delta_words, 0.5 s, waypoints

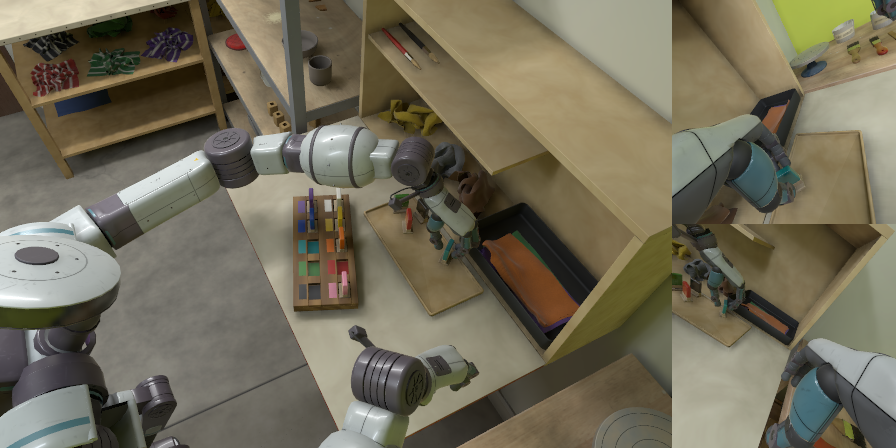R 167 939 339, 0 100 0, 90 0 43, 74, tips 21 10 153, 30 105 154, 5 106 155. L 266 1028 713, 4 100 -2, -89 5 45, 24, tips 21 -36 153, 30 -80 155, 6 -80 155. Base. Camera 1088, 0 80 61, 100 0 0

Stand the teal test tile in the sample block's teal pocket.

R near 1 tipright 1t500500500i500500500m500500500 L near 1 tipaway 0 close 11t500493500i500506500m500507500 B500500500
